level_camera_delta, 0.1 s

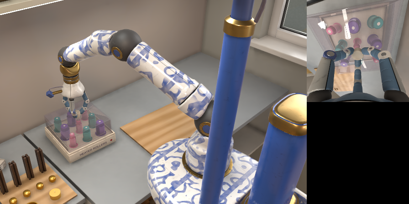R -296 829 1131, 1 100 -1, -2 1 100, 23, tips 0 -19 145, 16 9 145, -18 10 146. Base. Camera 1750, 1 56 83, 100 -2 0

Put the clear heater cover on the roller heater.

R503505499500500503485t500520489i476487485m527484483 B500500500
